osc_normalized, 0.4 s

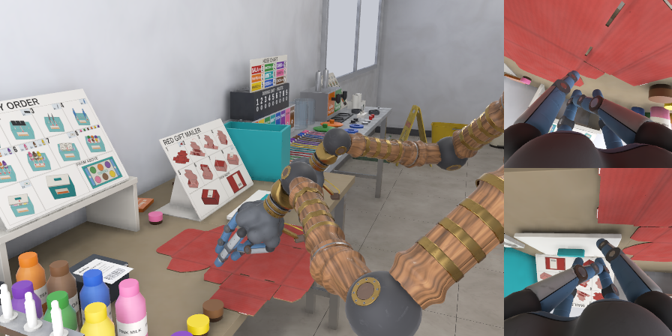R 775 -266 835, 61 -10 -79, 61 70 38, 0, tips 0 27 161, 32 5 190, -1 36 190, -32 4 190. L 762 135 824, 60 4 -80, -78 26 -57, 0, tips 0 -27 160, 32 -5 190, -1 -35 190, -32 -4 190. Base. Camera 265 1082 1377, 40 -87 -29, -91 -42 0

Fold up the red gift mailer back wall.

[0.019, 0.007, 0.047, 0.019, 0.011, 0.000, 1.00, 0.000, 0.000, 0.000, 0.000, 0.000, 0.000, 0.000, 0.000, 0.000, 0.000, 0.000, 0.000, -0.001, -0.011, 0.032, 0.006, 0.022, -0.014, 1.00, 0.000, 0.000, 0.000, 0.000, 0.000, 0.000, 0.000, 0.000, 0.000, 0.000, 0.000, 0.000, 0.000, -0.003, 0.000]
